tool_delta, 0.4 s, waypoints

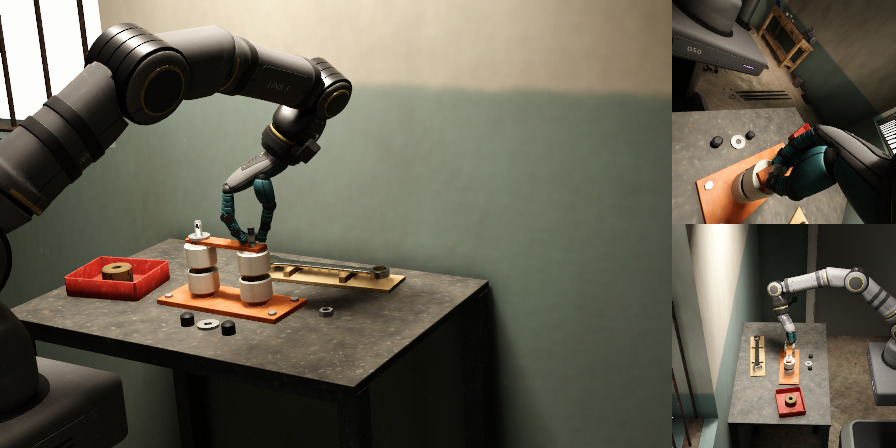R -139 412 1373, 1 100 0, -99 1 12, 11, tips 13 27 105, 20 50 105, 5 51 106. Base. Camera 1319, -2 28 96, 100 6 0

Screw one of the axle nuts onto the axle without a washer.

R500500500499500616489t500514495i499497499m499492496 B500500500
